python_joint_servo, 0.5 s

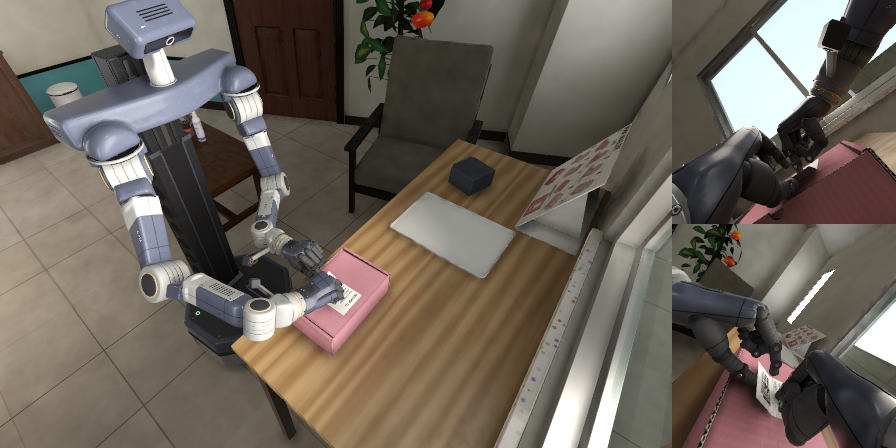R joints 26 55 -41 50 98 -74 -77, 627 -99 865, 14 49 -86, 24 82 51, 0, tips 21 44 80, 17 48 125, 6 44 74, -10 40 66, -22 39 60. L joints -16 22 -38 79 -81 -47 88, 581 -87 880, 86 -9 -50, -50 6 -86, 7, tips 16 -30 125, 15 -61 125, 6 -43 74, -10 -40 66, -21 -39 59. Torso joints 501. Base. Camera 935 -513 1621, -41 59 -70, 83 55 -2
right.servo_j([0.462, 0.968, -0.721, 0.865, 1.710, -1.288, -1.337])
right.gripper.move(0.000)
right.move_thumb(0.021, 0.044, 0.080)
right.move_index(0.017, 0.048, 0.125)
right.move_middle(0.006, 0.044, 0.074)
right.move_ring(-0.010, 0.040, 0.066)
right.move_little(-0.022, 0.039, 0.060)
left.servo_j([-0.285, 0.376, -0.663, 1.379, -1.408, -0.829, 1.534])
left.gripper.move(0.007)
left.move_thumb(0.016, -0.030, 0.125)
left.move_index(0.015, -0.061, 0.125)
left.move_middle(0.006, -0.043, 0.074)
left.move_ring(-0.010, -0.040, 0.066)
left.move_little(-0.021, -0.039, 0.059)
torso.move(0.501)
base.move(0.000, 0.000, 0.000)

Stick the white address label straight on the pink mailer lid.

right.servo_j([0.453, 0.964, -0.725, 0.844, 1.702, -1.280, -1.352])
right.move_thumb(0.021, 0.045, 0.080)
right.move_index(0.017, 0.048, 0.124)
left.servo_j([-0.286, 0.322, -0.671, 1.461, -1.406, -0.844, 1.484])
left.gripper.move(0.005)
left.move_thumb(0.015, -0.033, 0.124)
left.move_index(0.015, -0.062, 0.125)
